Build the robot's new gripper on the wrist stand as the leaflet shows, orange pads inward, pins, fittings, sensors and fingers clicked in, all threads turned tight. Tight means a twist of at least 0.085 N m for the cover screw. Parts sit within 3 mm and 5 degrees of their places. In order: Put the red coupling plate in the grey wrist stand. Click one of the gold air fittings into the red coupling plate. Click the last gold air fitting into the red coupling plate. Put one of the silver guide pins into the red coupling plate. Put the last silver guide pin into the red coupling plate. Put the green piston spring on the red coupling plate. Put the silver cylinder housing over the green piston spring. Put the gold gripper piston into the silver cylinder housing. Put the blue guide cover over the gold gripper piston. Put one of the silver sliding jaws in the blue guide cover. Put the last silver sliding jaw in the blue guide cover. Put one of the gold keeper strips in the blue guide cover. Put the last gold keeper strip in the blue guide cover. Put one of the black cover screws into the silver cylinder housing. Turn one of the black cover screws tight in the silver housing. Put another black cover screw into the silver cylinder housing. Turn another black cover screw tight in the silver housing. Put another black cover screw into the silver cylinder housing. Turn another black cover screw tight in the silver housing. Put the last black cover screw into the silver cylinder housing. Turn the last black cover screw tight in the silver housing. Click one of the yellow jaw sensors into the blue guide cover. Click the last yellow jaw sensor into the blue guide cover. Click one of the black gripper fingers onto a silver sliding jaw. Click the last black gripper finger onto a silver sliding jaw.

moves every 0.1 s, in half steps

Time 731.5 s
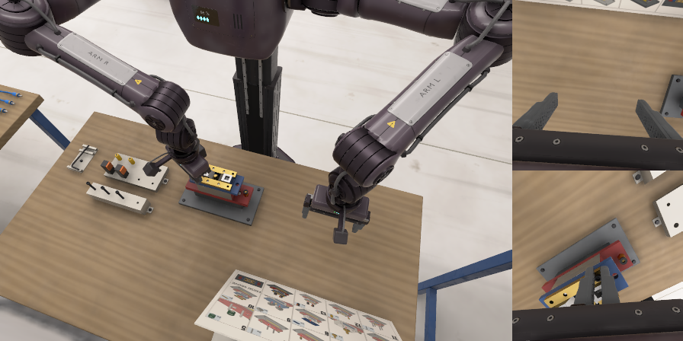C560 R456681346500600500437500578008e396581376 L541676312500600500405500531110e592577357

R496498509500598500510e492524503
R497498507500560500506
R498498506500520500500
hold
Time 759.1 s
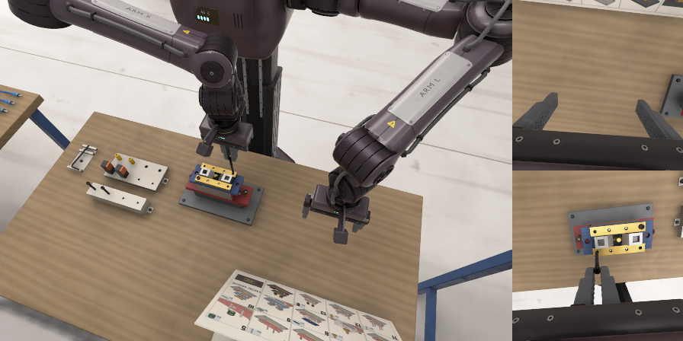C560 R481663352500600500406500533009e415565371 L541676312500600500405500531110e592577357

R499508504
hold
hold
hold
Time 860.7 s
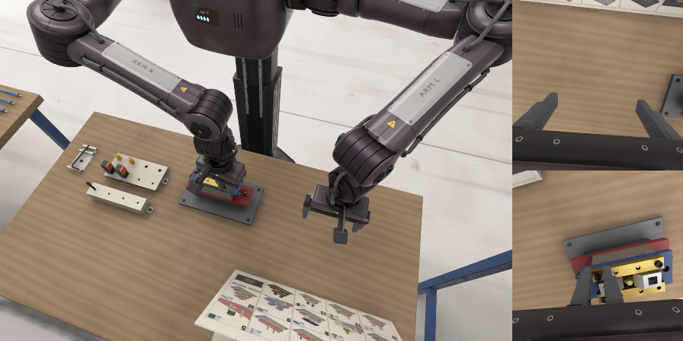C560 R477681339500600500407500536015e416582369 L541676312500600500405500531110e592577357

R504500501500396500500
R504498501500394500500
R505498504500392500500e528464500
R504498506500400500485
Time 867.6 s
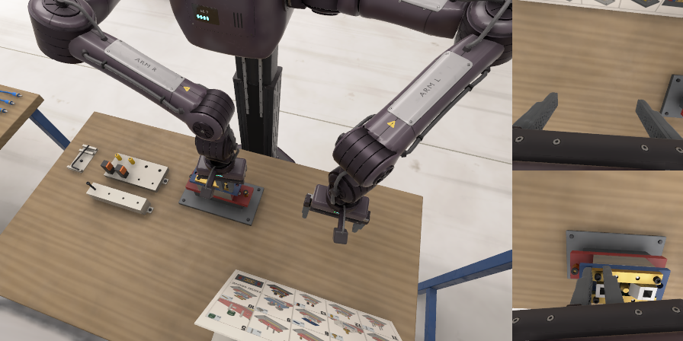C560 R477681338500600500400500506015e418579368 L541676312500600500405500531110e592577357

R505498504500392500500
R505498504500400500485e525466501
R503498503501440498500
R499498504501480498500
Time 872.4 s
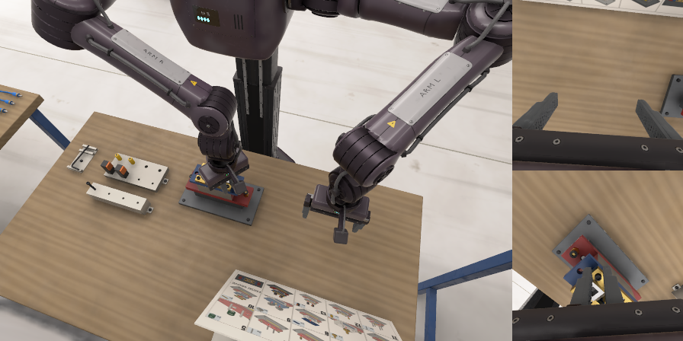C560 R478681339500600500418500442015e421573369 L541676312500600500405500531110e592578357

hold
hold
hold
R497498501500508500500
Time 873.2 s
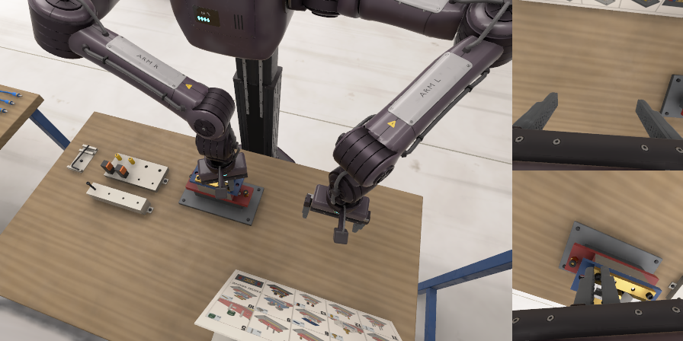C560 R478681338500600500400500493009e417578369 L541676312500600500405500531110e592578357

R492498503500606500500e489528500
R494498504499600502510
R494498504499560502506
R497498503500520500500
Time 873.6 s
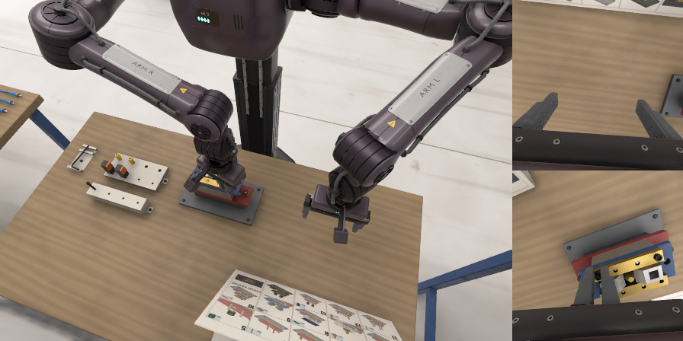C560 R477681339500600500418500557009e415584369 L541676312500600500405500531110e593578357

hold
R499500504500492500500
R501500503500452500500
R506498502500412500500
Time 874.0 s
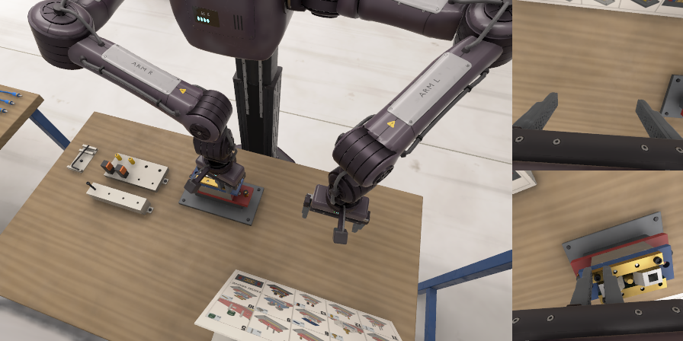C560 R476681338500600500411500545015e415583369 L541676312500600500405500531110e592578357

R507498503500396500500
R506498502500394500500e524462499
R503498503501394498500
R502498505501400498485
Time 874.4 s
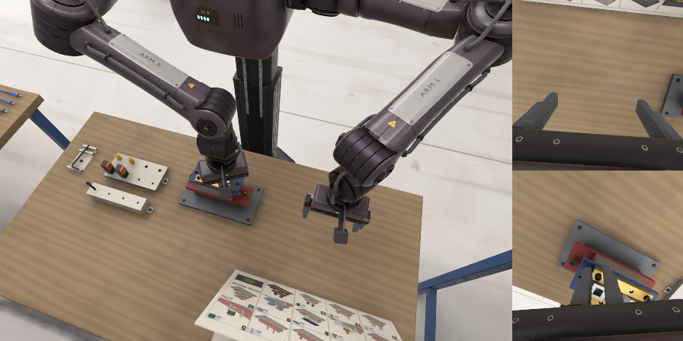C560 R478681338500600500406500466015e420575369 L541676312500600500405500531110e592577357

R502500505500438500500
R499498502498480499500
hold
R499498504
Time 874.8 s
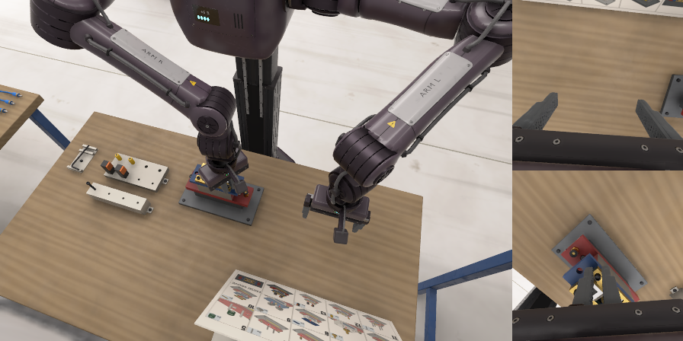C560 R478681339500600500419500441009e421573369 L541676312500600500405500531110e592577357

hold
hold
hold
R495498502500546500500
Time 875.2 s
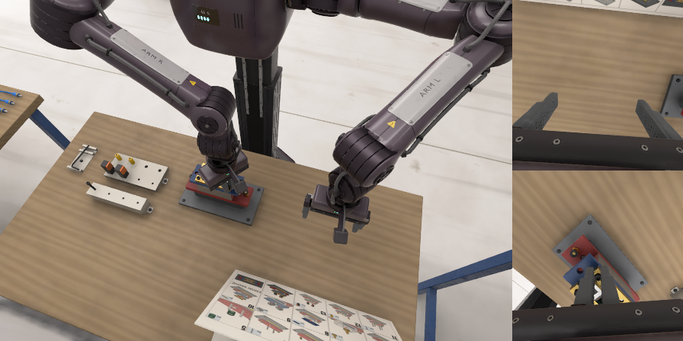C560 R478681339500600500419500442008e421573369 L541676312500600500405500531110e592577357

R493498502500592500500
R493498502500606500500
R492498503500606500500
R491498505500606500500
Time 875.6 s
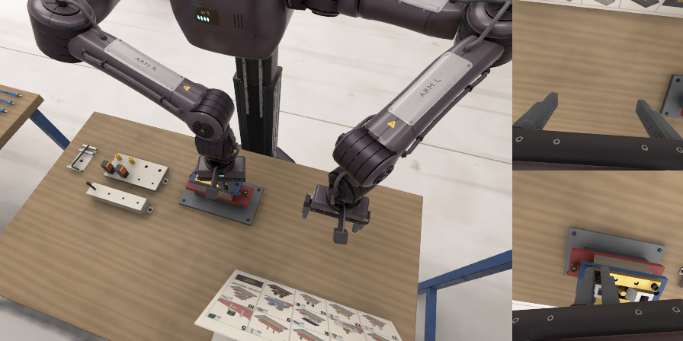C560 R477681338500600500401500514008e417580369 L541676312500600500405500531110e592577357

R493498506500598500510e491524501
R496498505500560500506
R499498504500520500500
R499498504500504500500
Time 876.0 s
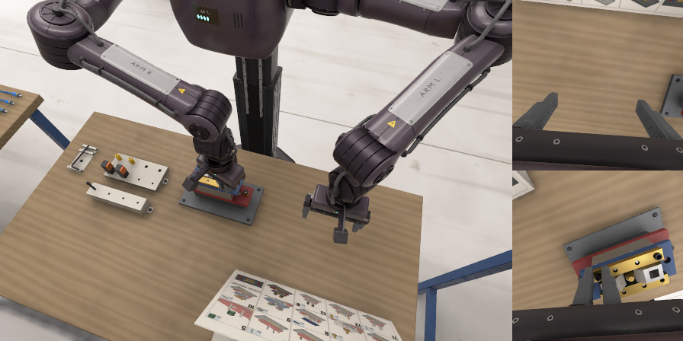C560 R476681339500600500418500558018e415584369 L541676312500600500405500531110e592577357

R499500504500492500500
R501500503500454500500
R504498501500414500500
R506498502500396500500
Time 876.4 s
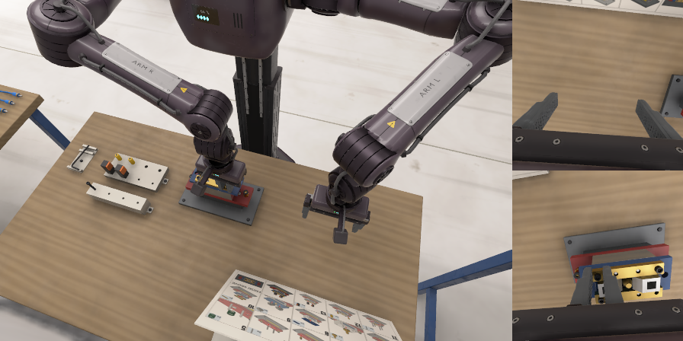C560 R477681338500600500404500527014e416581369 L541676312500600500405500531110e592577357

R506498502500392500500
R503498503500392500500
R502498505500400500486e525466501
R500498504500440500500
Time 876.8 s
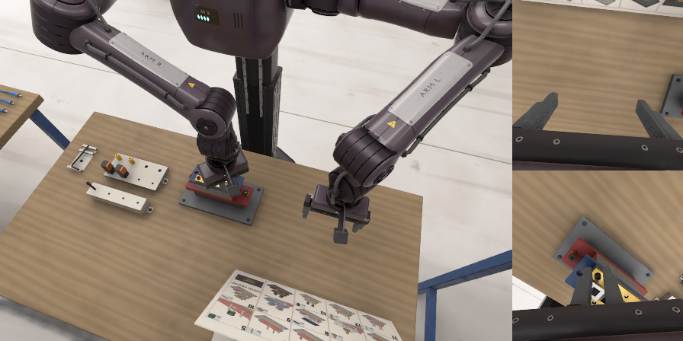C560 R478681339500600500414500449014e421574369 L541676312500600500405500531110e592577357

R501498503500480500500
hold
hold
hold
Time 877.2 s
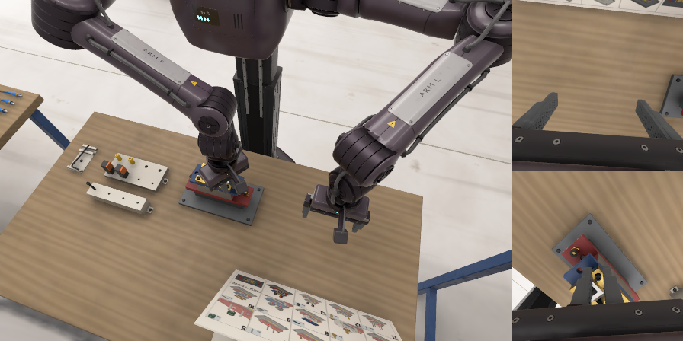C560 R478681339500600500419500441014e422573369 L541676312500600500405500531110e592577357

hold
hold
hold
hold
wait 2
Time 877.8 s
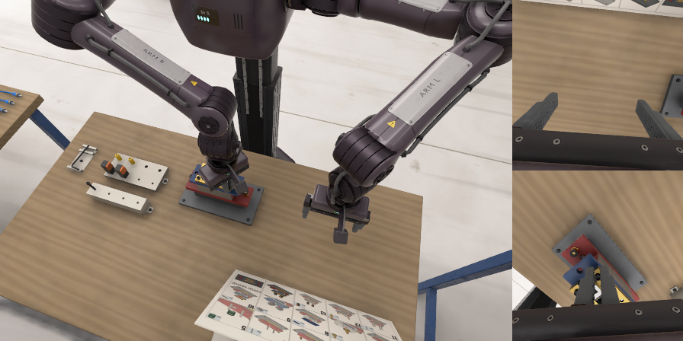C560 R478681339500600500419500441008e422573369 L541676312500600500405500531110e592577357

R495498502498546499500
R493498502498584499500
R495498502500560500500
R497498503500522500500
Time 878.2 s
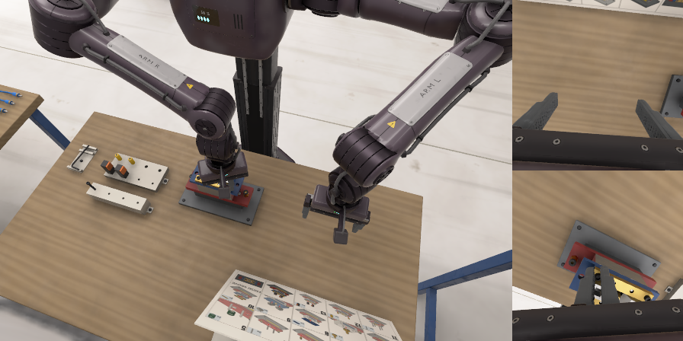C560 R478681338500600500402500478008e419577368 L541676312500600500405500531110e592577357

hold
hold
R497498503500546500500
R494498504500584500500
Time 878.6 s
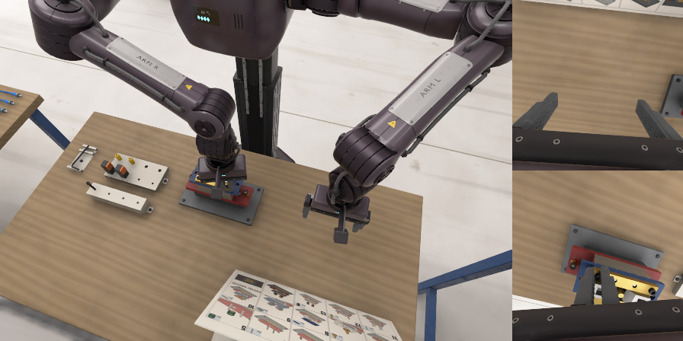C560 R477681338500600500400500502009e418578368 L541676312500600500405500531110e592577357

R495498502500560500500
R497498503500522500500
hold
hold
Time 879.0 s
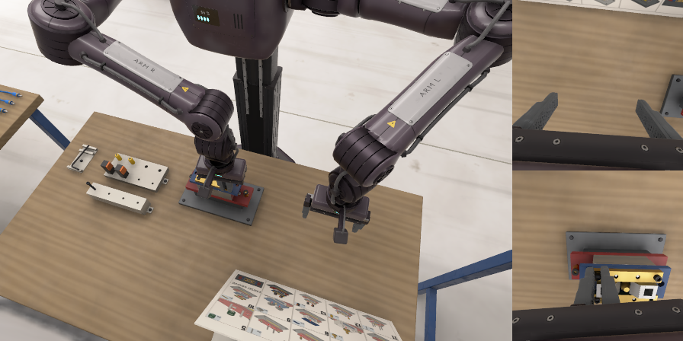C560 R477681338500600500402500521009e416581369 L541676312500600500405500531110e592577357

R496500505500544500500
R494500504500584500500e494514500
R496500505500560500500
R497498503499520502500
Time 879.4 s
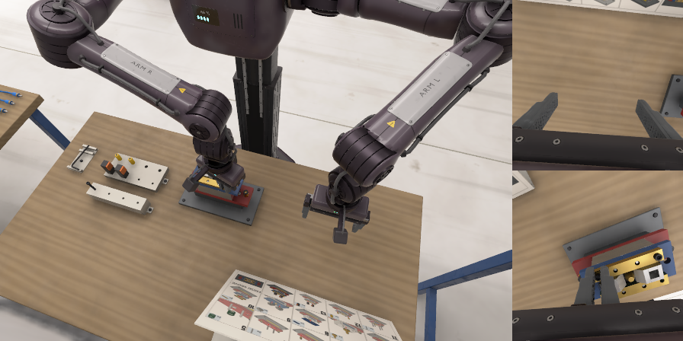C560 R476681339500600500418500558008e415583369 L541676312500600500405500531110e592577357

R499498504
hold
R499500504500498500510
R499500504500498500507
hold
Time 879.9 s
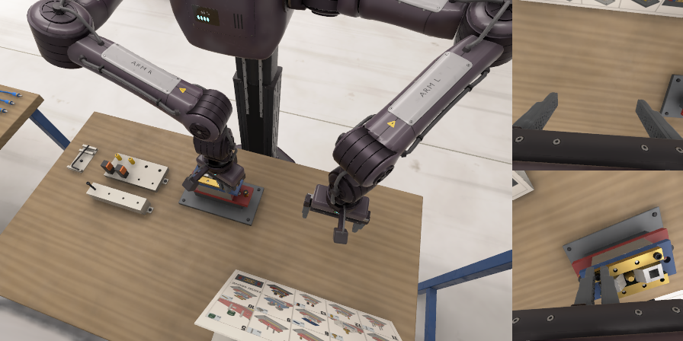C560 R476681339500600500419500558008e415583369 L541676312500600500405500531110e592577357

hold
R499498502500492500500
R501498503500454500500
R504498501500414500500e522468498
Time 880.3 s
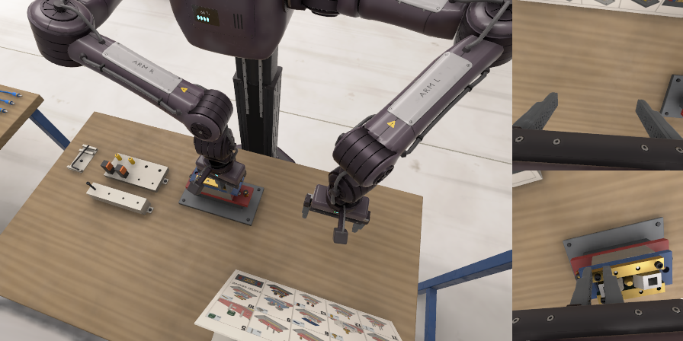C560 R477681339500600500407500536015e416582369 L541676312500600500405500531110e592577357

R506498502500396500500
R506496502500394500500
R505498504500394500500
R502498505501400498485
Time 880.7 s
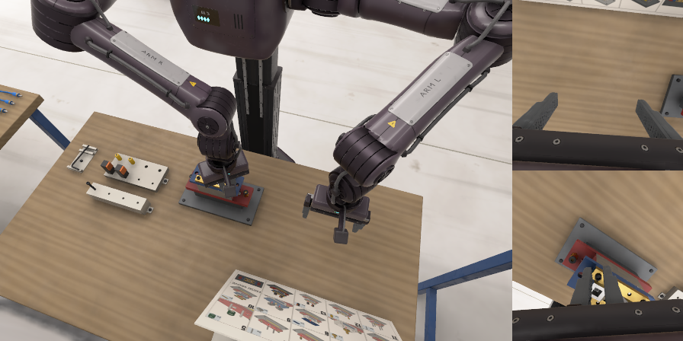C560 R478681339500600500410500457015e421574369 L541676312500600500405500531110e592577357

R500498504501440498500
R499498504500480500500
hold
hold
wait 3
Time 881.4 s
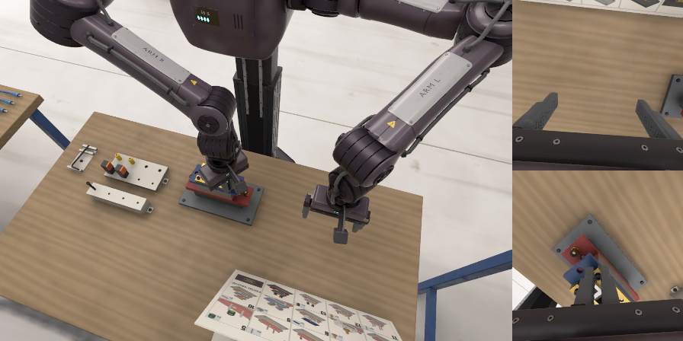C560 R478681339500600500419500442008e422572369 L541676312500600500405500531110e592577357

R496500500498546499500
R494500500498584499500
R495500502500560500500
R497500503500522500500
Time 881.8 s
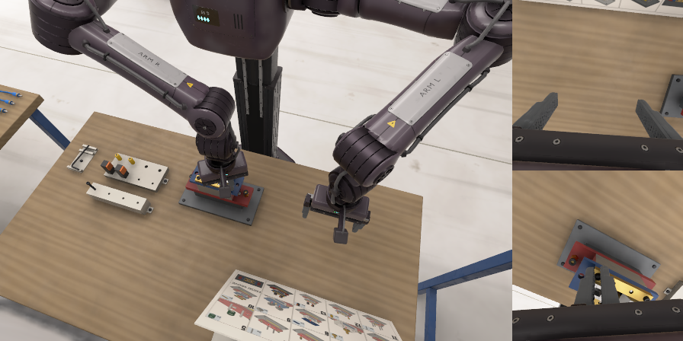C560 R478681338500600500403500477008e419576369 L541676312500600500405500531110e592577357

hold
hold
R495500502500548500500
R495500502500586500500e490526498
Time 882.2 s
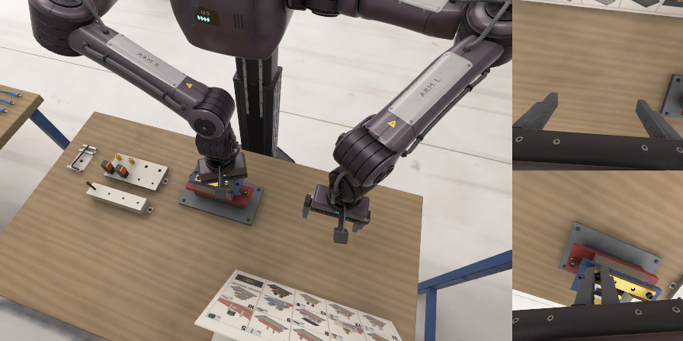C560 R478681338500600500400500493008e418577369 L541676312500600500405500531110e592577357

R495500502500562500500
hold
hold
hold
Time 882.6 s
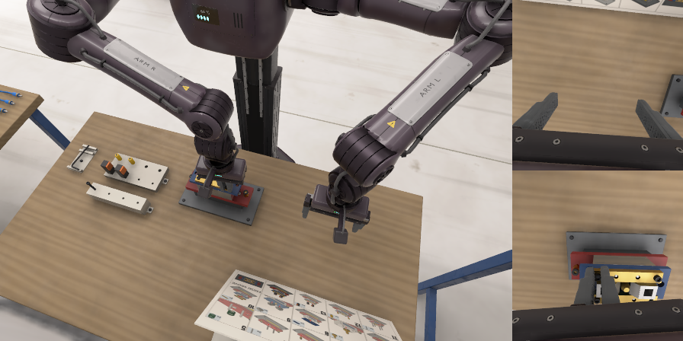C560 R477681338500600500402500520008e417579369 L541676312500600500405500531110e592577357

R499500504500500500510
R499500504500500500506
hold
hold
hold
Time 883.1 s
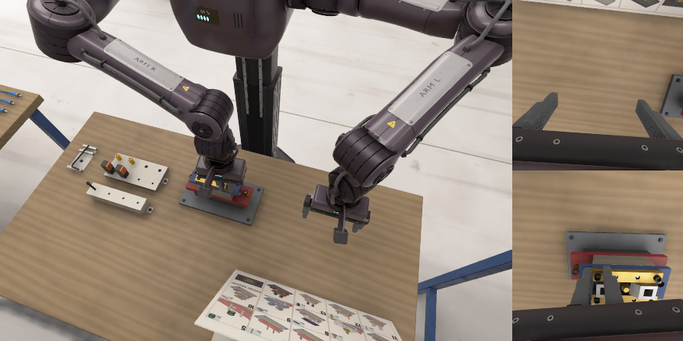C560 R477681338500600500402500520014e417579369 L541676312500600500405500531110e592577357

hold
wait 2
R495484502
R485472505
R460474508500502500500
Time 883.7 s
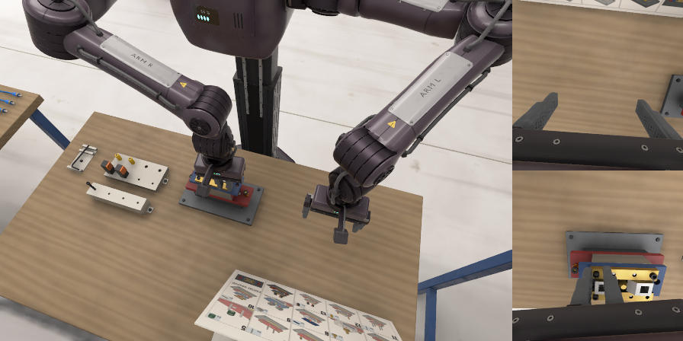C560 R476678339500600500402500520014e415578369 L541676312500600500405500531110e592577357

R432482514500502500505
R408490515500502500500
R395494517500504500507e425482533
R392498518500504500500
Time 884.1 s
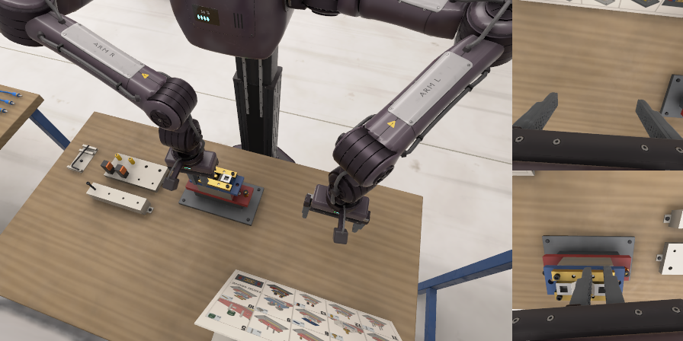C560 R457676341500600500403500523022e399574375 L541676312500600500405500531110e592577357

R396500519500502500503
R396502519500504500500
R394504519
R394506519500502500500
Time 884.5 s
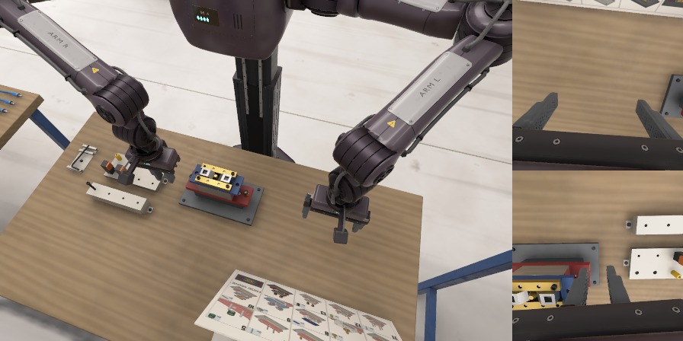C560 R434676344500600500403500525025e382572386 L541676312500600500405500531110e593578357

R394508519500504500500
R394510519e454494553
R394510519501504503500
R396512517
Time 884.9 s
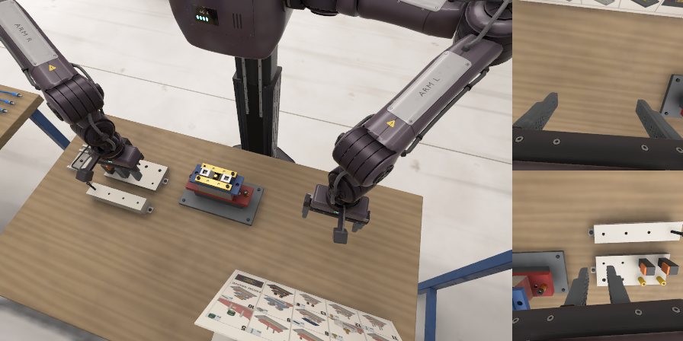C560 R410679348500600500404500527025e370572399 L541675312500600500405500531110e593577357

R396514517500504500500e458526557
R394518519
R394522519500504500500e474526545
R402526515e478532541
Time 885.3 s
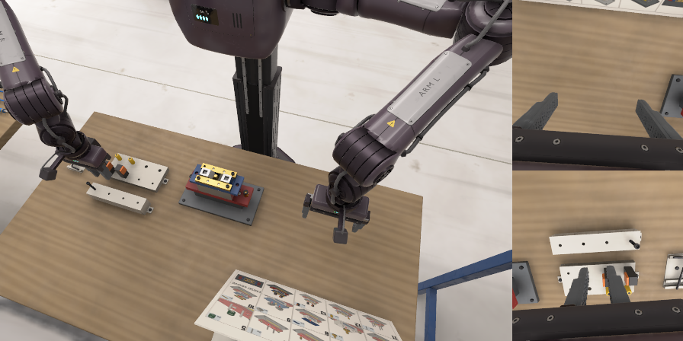C560 R387683351500600500405500530025e362577411 L541676312500600500405500531110e593577357

R410530516499502502500e485528528
R435530513499502502500e497514507
R463528507
R486514503
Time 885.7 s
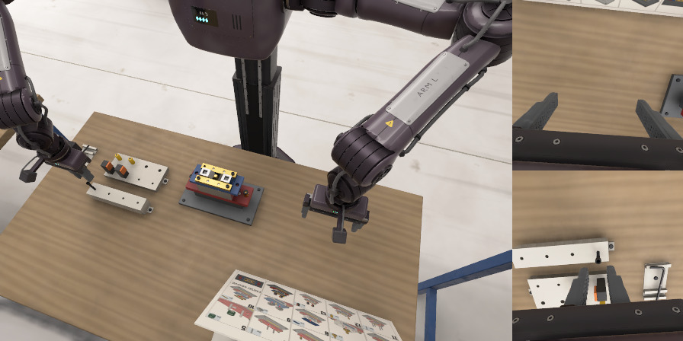C560 R372689353500600500405500531025e360581416 L541676312500600500405500531110e593578357

R497502501
hold
hold
hold
hold
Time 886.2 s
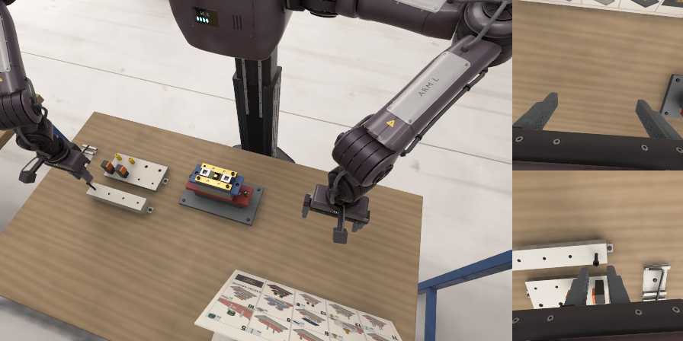C560 R371690353500600500405500531025e360581416 L541675312500600500405500531110e593578357

hold
R504498501
hold
hold
hold
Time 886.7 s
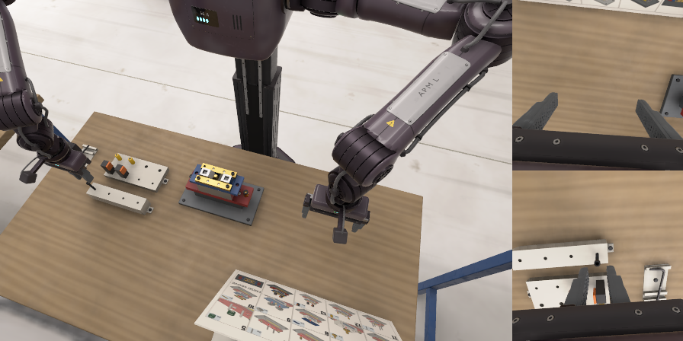C560 R372690353500600500405500531025e360581416 L541676312500600500405500531110e593578357

R499514502
R499526502
R501528503
R501522503
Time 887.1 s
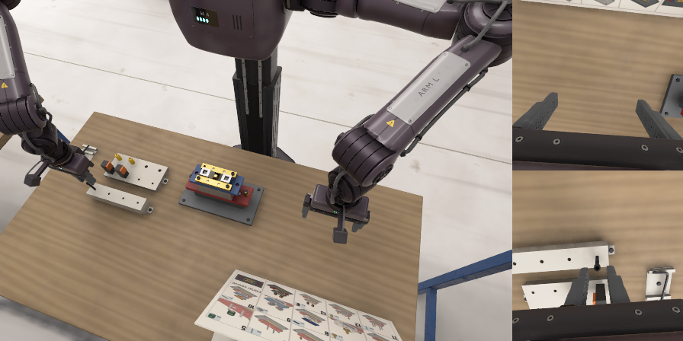C560 R371695353500600500405500531025e360583414 L541675312500600500405500531110e593578357

R501512503
hold
hold
R501498503500500500475
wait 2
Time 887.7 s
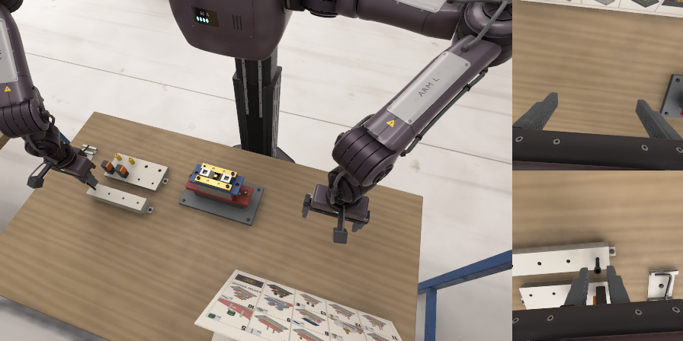C560 R372697353500600500405500531025e361584413 L541675312500600500405500531110e593578357

hold
hold
hold
hold
